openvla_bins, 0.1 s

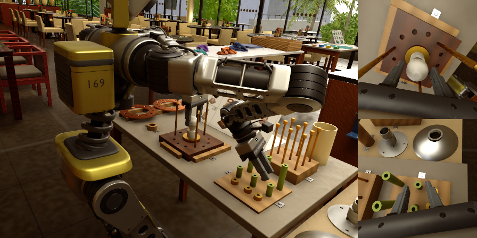R 267 163 837, 50 87 1, -52 30 -80, 35. L 57 8 1106, -7 92 39, -65 25 -72, 57. Base. Camera 1297, 7 -92 -38

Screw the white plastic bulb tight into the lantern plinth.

128 128 128 128 128 128 81 128 128 128 129 109 120 133 128 128 128
